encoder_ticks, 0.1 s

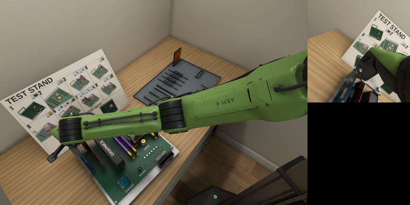R joints 26 32 63 -67 52, 559 -516 112, 1 0 -100, 49 -87 0, 0, tips 7 35 124, 18 56 125, 6 45 70, -10 41 63. Torso joints 847. Base. Camera 390 -117 730, -25 -57 -78, -91 41 0
2338,2411,2763,1285,2644,0,7,35,124,18,56,125,6,45,70,-10,41,63,847,0,0,2048

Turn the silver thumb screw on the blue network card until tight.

2338,2412,2764,1282,2645,7,17,30,125,15,64,126,6,45,69,-10,41,63,847,0,0,2048
